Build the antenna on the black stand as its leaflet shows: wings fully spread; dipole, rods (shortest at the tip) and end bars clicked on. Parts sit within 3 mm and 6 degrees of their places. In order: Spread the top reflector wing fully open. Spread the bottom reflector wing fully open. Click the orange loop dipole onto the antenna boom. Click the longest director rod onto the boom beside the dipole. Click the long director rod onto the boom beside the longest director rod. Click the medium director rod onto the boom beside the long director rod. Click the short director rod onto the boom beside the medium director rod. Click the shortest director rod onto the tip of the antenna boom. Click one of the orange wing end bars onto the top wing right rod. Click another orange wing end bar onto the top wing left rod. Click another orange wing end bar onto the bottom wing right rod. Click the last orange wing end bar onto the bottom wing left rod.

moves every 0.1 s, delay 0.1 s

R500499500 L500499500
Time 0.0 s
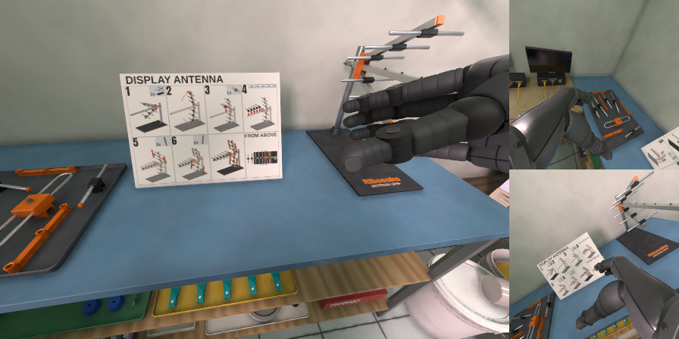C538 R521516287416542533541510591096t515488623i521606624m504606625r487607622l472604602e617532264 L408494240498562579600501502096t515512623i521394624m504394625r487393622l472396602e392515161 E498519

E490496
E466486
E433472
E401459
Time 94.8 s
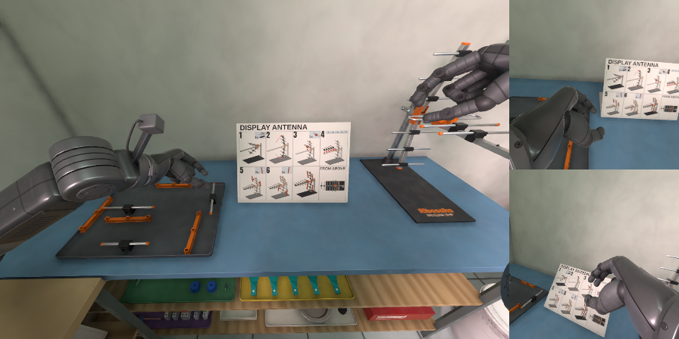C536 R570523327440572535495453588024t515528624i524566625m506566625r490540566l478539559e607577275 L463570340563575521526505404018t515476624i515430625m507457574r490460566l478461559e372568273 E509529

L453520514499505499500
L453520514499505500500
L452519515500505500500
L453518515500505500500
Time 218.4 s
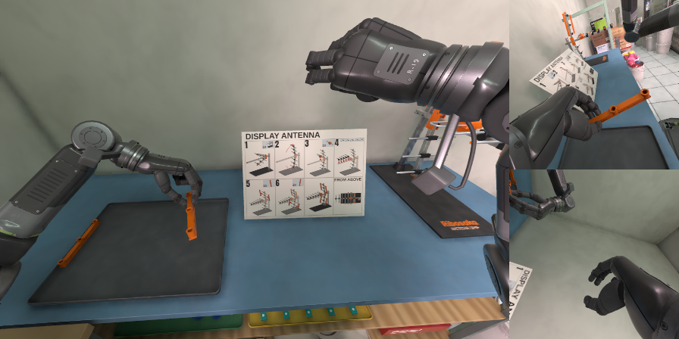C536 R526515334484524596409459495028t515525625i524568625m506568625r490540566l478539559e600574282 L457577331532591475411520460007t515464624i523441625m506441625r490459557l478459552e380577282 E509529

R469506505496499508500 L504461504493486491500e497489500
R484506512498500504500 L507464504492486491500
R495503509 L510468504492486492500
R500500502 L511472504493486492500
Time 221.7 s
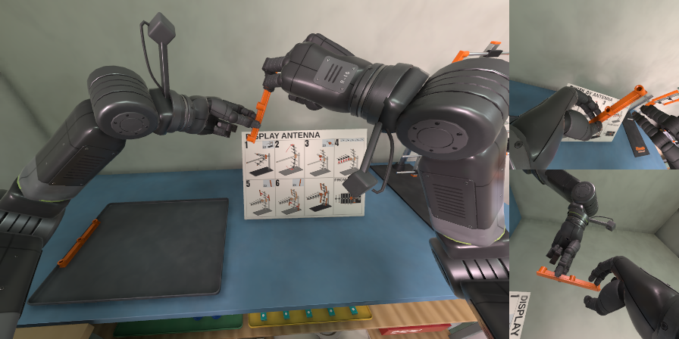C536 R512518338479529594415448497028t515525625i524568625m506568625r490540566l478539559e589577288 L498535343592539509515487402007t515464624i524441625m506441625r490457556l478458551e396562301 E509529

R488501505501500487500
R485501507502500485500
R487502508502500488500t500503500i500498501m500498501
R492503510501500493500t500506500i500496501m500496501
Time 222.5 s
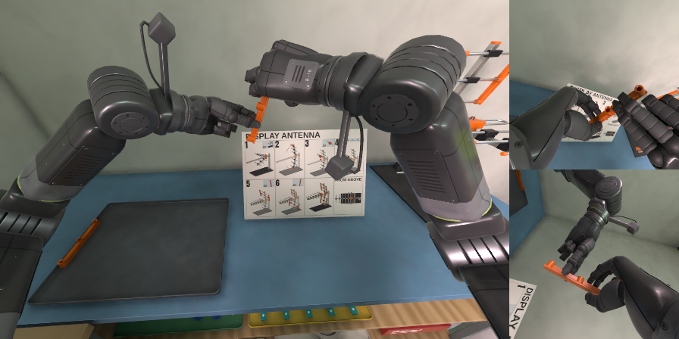C536 R505521345486530594406467496013t515533625i524560626m506561626r490540566l478539559e586568291 L498535343592539509515487402007t515464624i524441625m506441625r490457556l478458551e396562300 E509529

Ri500497499m500498499
Rt500506498i499496498m500498498r500500499
Rt501513495i499493497m500495497r500500497l501500497 Lt501492498i499504499m500504499
R501498499t502517494i498491497m500493497 L501498499t500497499i500501499m500501499
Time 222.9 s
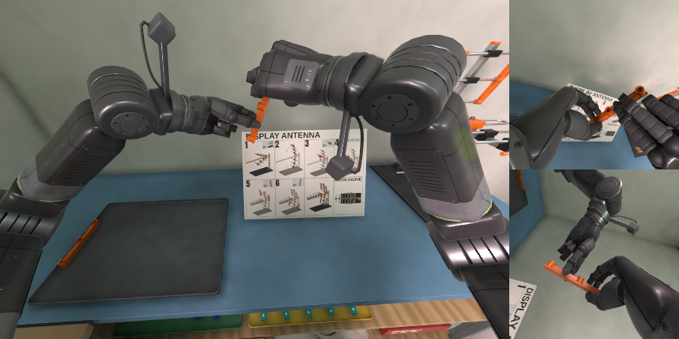C536 R505521345486531594405468496009t515535624i524559626m506559625r490540565l479539559e586568291 L498535343592539509515487402008t515464624i524441625m506441625r490457556l478458551e396562301 E509529

R501497499i498491497r500500497 L501497499t500501500i500499500m500499500
Ri498490497m499492497r500500497l501500498 Lt500501500i500499500m500499500
Rl501500498 Lt500502500i500498500m500498500
Rr500500497l500500498 Lt500502500i500497500m500498500
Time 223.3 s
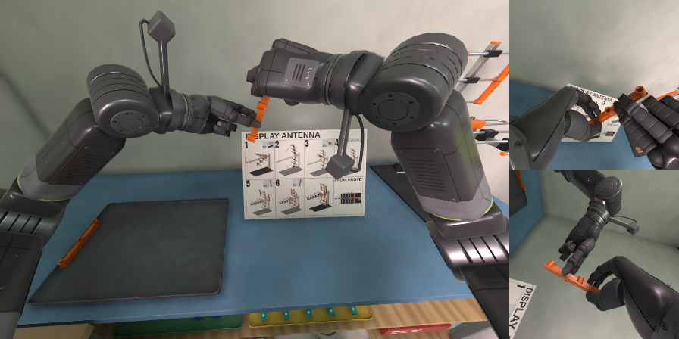C536 R505520345486531594405468496008t515535624i524558626m506558625r490540561l479539556e586568291 L498535343592539509515487402011t515466624i524440625m507439625r490457556l478458551e396561301 E509529

Rm500493497l500500498 L498498498t500506500i500494500m500495500r500501501l500501501
Rr500501497l500500498 L488494497t500507500i500494500m500494500r500503503
R500498498 L476490496t500502500i500499500m500499500r500502506l501502505
Rr500501498l500501498 L464495495504503503500t500505500i500496500m500495500r500501504l501501503
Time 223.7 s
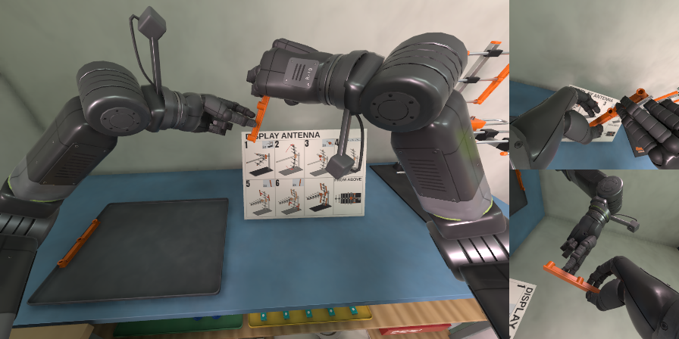C536 R505520345486531594405468496008t515535624i524558626m507558625r490541558l479539553e586568291 L494534343592539509515487402023t515472624i524434625m507434625r490460558l478459552e394561299 E509529

R501500497 L457503495507506505500t500506500i500495500m500495500r500500503l501501506
R510508494500499499500 L458512496510509507500r500500502
R520516489501498497500t502516494r499501499l500501499 L463519496512510509500r500500502l500501504
R531525483501496496500 L467522497513510509500r500500502
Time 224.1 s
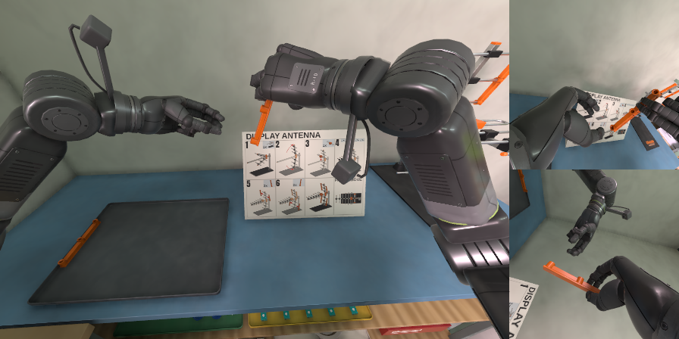C536 R508523343485531594405469495008t515535624i524558626m507558625r490541557l479540552e588569290 L476537341589545505506500400033t514477624i524429625m507429625r490460563l479461558e382563287 E509529

R537531479501496495500 L468521496513510509500r500500502
R538533478500496495500 L468521496513510509500r500500502
R537534478500495494500 L466522496513511510500r500500502
R537533478501495494500e534522457 L466522497513510510500
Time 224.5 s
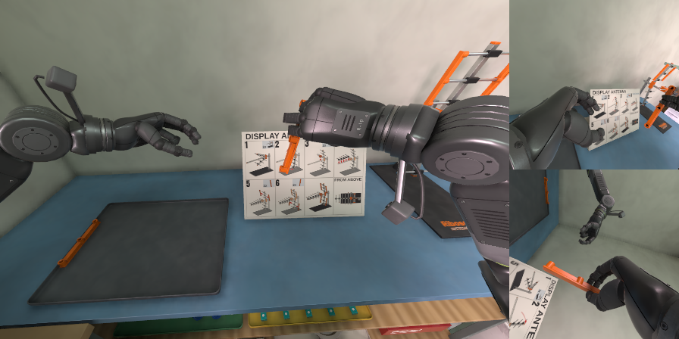C536 R525538333481531593403477488008t515535624i524558626m507558625r490542556l478541551e608581274 L459549340582558501487521403033t514478624i524429625m507429625r490460566l478461560e368564266 E509529

R538533479501496495500e533521451 L466522497513510510500
R538534478500496495500e532516445 L467522496512511510500
R538533478500496495500 L468520495512511509500
R538533479500497495500 L466520496513511509500
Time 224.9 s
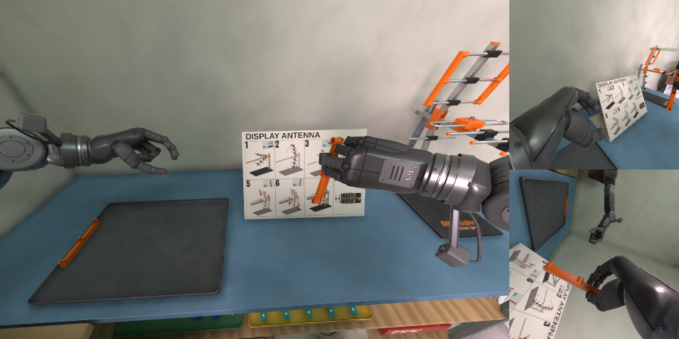C536 R541553324478531592403485482008t515535624i524558626m507558625r490542556l478541551e622589250 L443559339573568501469535412033t514478624i524429625m507429625r490460566l478461560e363556252 E509529

R537533479500497495500 L465521496513511510500
R537534479501496495500 L464522496512511510500
R536533480501496496500e502516446 L465521496511511510500
R536532481500497496500e488531458 L465520496511511510500
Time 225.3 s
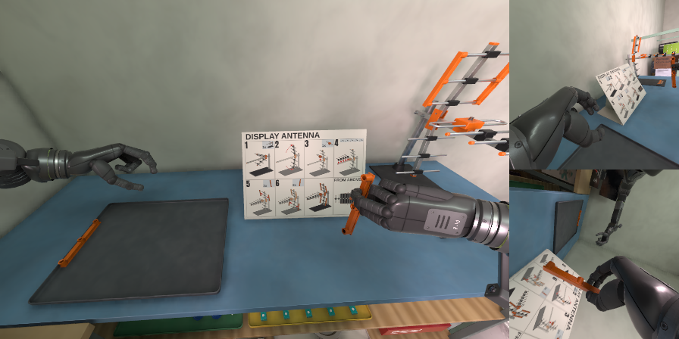C536 R556568315475531592403492476008t515535624i524558626m507558625r490542556l478541551e627593224 L427569338563578504450544426033t514478624i524429625m507429625r490460566l478461560e363550246 E509529

R537534480500498496500e482532461 L463521497510511510500
R538534480500498496500 L462520497510512511500
R537534480500497496500 L462520496510512511500
R532529483500498497500 L461519496509513511500
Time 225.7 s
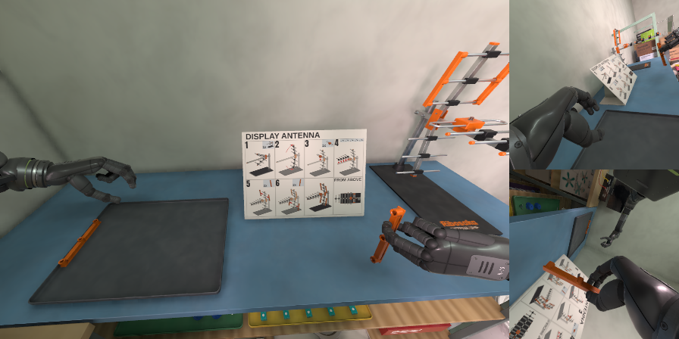C536 R570580307473532591404497472008t515535624i524558626m507558625r490542556l478541551e621603211 L412577337553585507434546441034t514478624i524429625m507429625r490460566l478461560e363549246 E509529

R523521488499499498500 L462519497508513512500
R513511494499499498500 L462519497508512512500
R506504499 L463519497508512512500
L462519497508512512500
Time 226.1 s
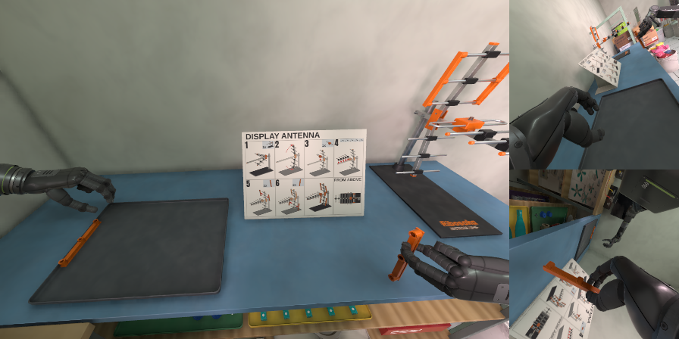C536 R578588302472533590405500470008t515535624i524558626m507558625r490542556l478541551e616609203 L394586335540591510418540460034t514478624i524429625m507429625r490460566l478461560e363553248 E509529

L462519497508512512500
L462521496509512512500
L462524496508512512500
L464531497507511511500
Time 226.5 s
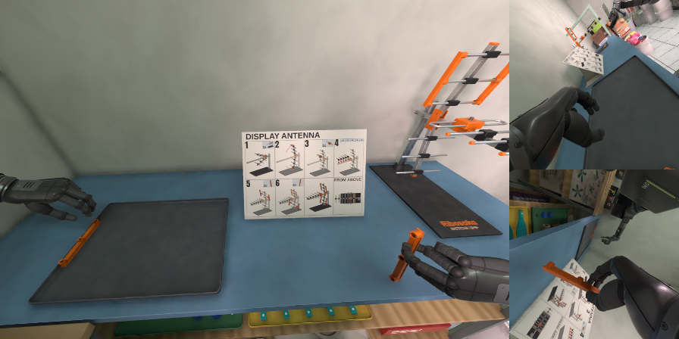C536 R578588302472533590405500470008t515535624i524558626m507558625r490542556l478541551e616609203 L377595334526595517406529481034t514478624i524429625m507429625r490460566l478461560e363557252 E509529

L469536498507510510500
L480535498504507507500
L493528499
L500516500
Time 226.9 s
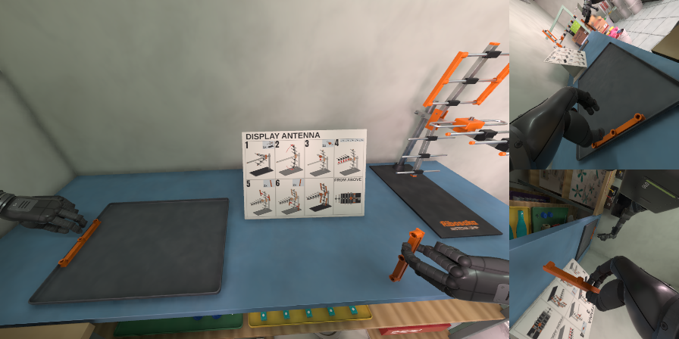C536 R578588302472533590405500470008t515535624i524558626m507558625r490542556l478541551e616609203 L365612333518596522402520495034t514478624i524429625m507429625r490460566l478461560e365564258 E509529

L501504501500500501500
hold
hold
L501499500
hold
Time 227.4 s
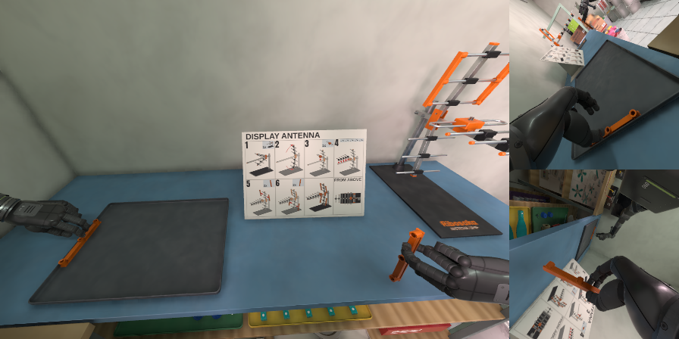C536 R578588302472533590405500470008t515535624i524558626m507558625r490542556l478541551e616609203 L365613333517596522402519495034t514478624i524429625m507429625r490460566l478461560e365564258 E509529

R500500501
R501500502
hold
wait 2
L498507503500501501500
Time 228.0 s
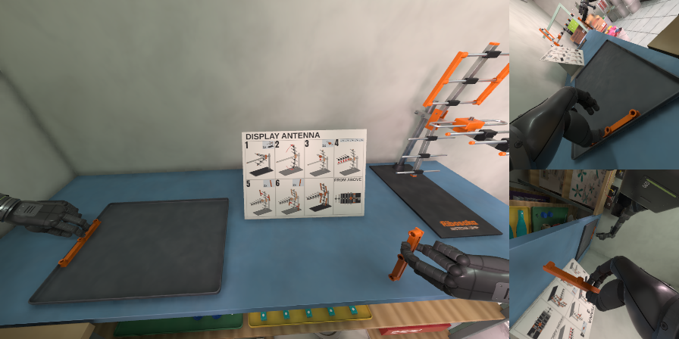C536 R578588303472533590405500470008t515535624i524558626m507558625r490542556l478541551e616609203 L365613333517596522402519495034t514478624i524429625m507429625r490460566l478461560e365564258 E509529

L496515505
L497517504500501501500
L499513501
L503506500
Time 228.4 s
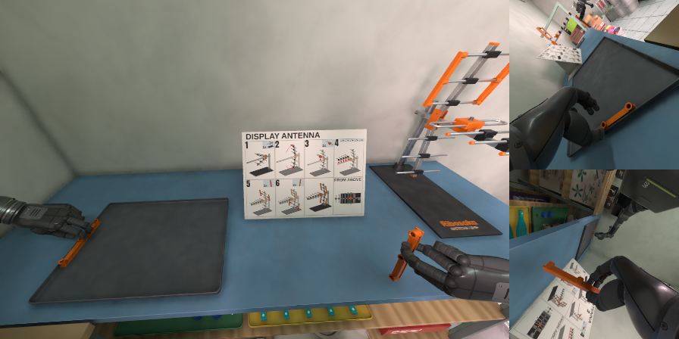C536 R578588303472533590405500470008t515535624i524558626m507558625r490542556l478541551e616609203 L363619334517596522402518496034t514478624i524429625m507429625r490460566l478461560e367568261 E509529

L506501500
R501500500 L506500500e498494497
L507500500
L507498501
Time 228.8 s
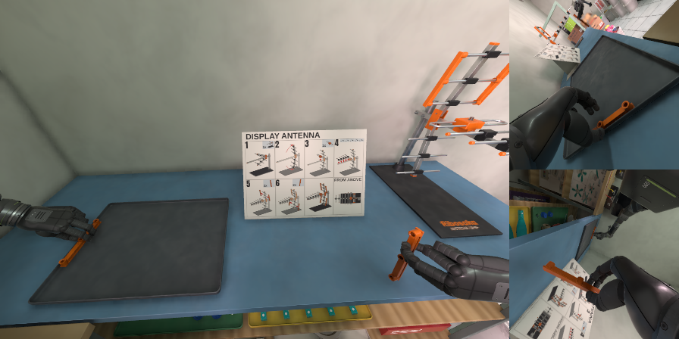C536 R578588303472533590405500470008t515535624i524558626m507558625r490542556l478541551e616609204 L365620335516596522402517496034t514478624i524429625m507429625r490460566l478461560e367567261 E509529

L508497500t501499500
L509496501
L511495501t502494499
L513496501t502491499
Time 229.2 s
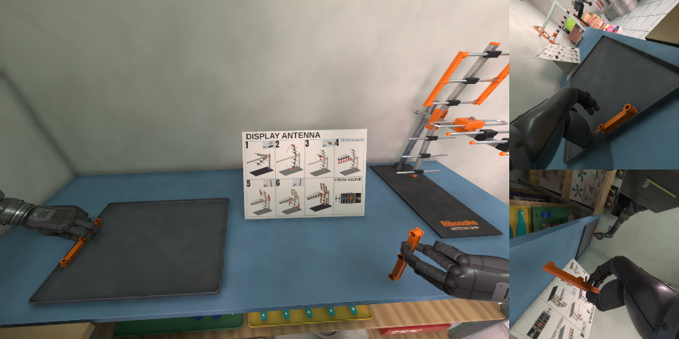C536 R578588303472533590405500470008t515535624i524558626m507558625r490542556l478541551e616609203 L367620335516596522402517496040t514484625i524429625m507429625r490460566l478461560e366566259 E509529

L512498501499500501500t501495499i500502500m500503500
L503499507495501505500t500498500i499501500m500502500
L494498515491501510500t500493499i499504500m500504499r500500498l500500499
Rt503516494m499494497r500501499l500501500 L491498519489500513500t499497500i500503500m500502500r500499500l501500500
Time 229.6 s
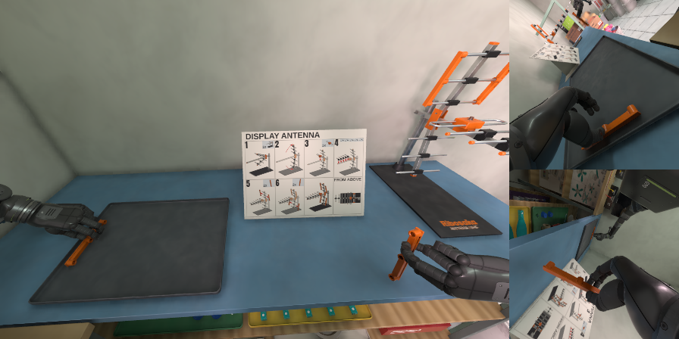C536 R578588303472533590405500470008t515535624i524558626m507558625r490542556l478541551e616609204 L370619337511598517401512497031t516477624i524430625m507431625r490460566l478461560e367568264 E509529

L491497518489500513500t500497499m500503499
L495497511492500509500t500501501m500500501r500500501
Lt500498500i500502500m500502500
Lt501491498i499505499m499504499r500500497l500500498
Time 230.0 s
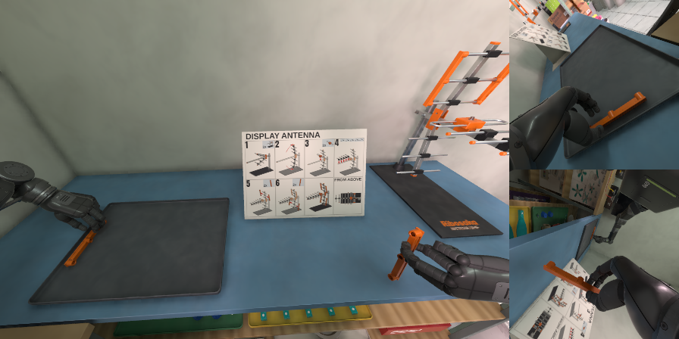C536 R578588303472533590405500470008t516535624i524558626m506558625r490543556l478542551e616609203 L367618342497600504400497496024t515473624i524433625m507434625r490459566l479461560e372570273 E509529

Lt500501500i500499500m500499500r499500500l499500500
Lr500500501
Ll500500501
Lm500499500
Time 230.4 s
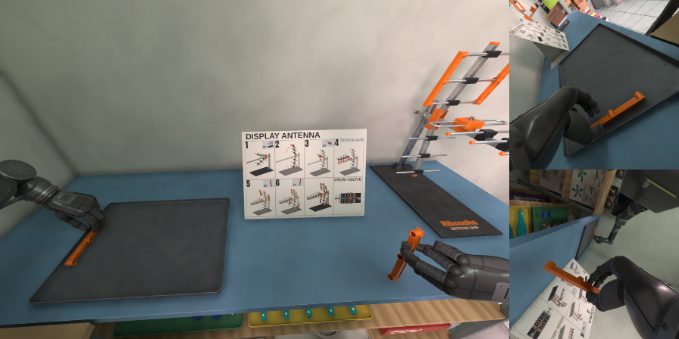C536 R578588303472533590405500470008t516535624i524558626m506558625r490543556l478542551e616609203 L366618342496600504400496496023t515472624i524434625m506434625r490460566l478461559e373570273 E509529

L500498501
hold
hold
hold
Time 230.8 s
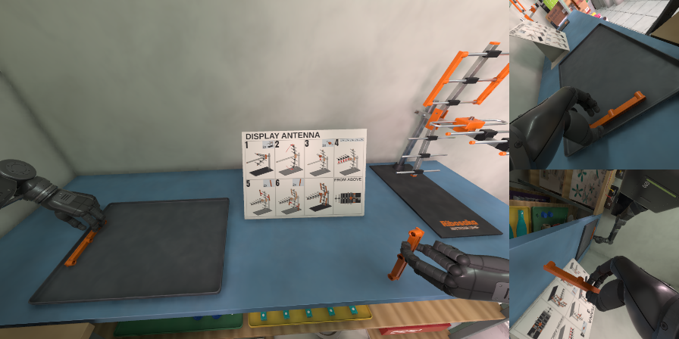C536 R578588303472533590405500470008t516535624i524558626m506558625r490543556l478542551e616609203 L366618342496600504400496496026t515474624i524433625m506433625r490460566l479461560e373570274 E509529

L502504499500501499500
L503509499
L504510499
L505508500t500498500i500502500m500503500
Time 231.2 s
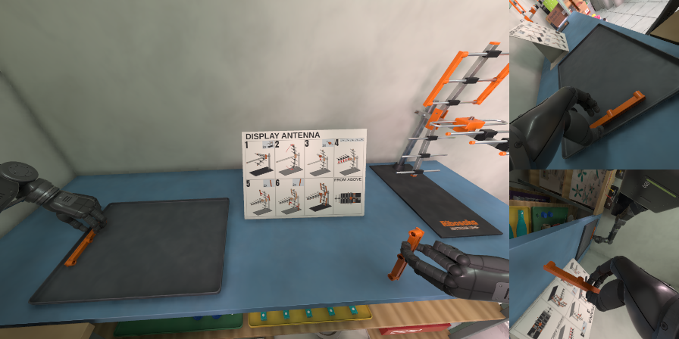C536 R578588303472533590405500470008t516535624i524558626m506558625r490543556l478542551e616609203 L367621342497600503400497497026t515474624i524433625m506433625r490460566l479461560e373571274 E509529

L506506500t500496500i500504500m500505500
L508506500i500504500m500505500
Ri498490496m500495498 L506503500t500496500i500504500m500505500
Lt500497500i500503500m500505500
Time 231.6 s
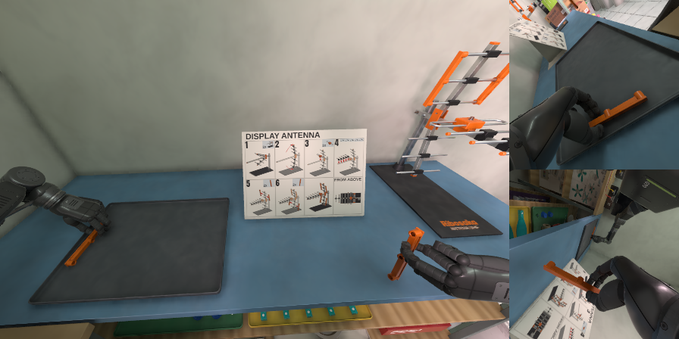C536 R578588303472533590405500470008t516535624i524558626m506558625r490543556l478542551e616609203 L369624342497600503400497497018t515471624i524437625m506437625r490460566l479461560e373572273 E509529

Lt500497500i500503501m500505500
Lt500497500i500503501
Lt499500500i500502500m500501499
L499499500t500494498m500503498r500500499l500500499
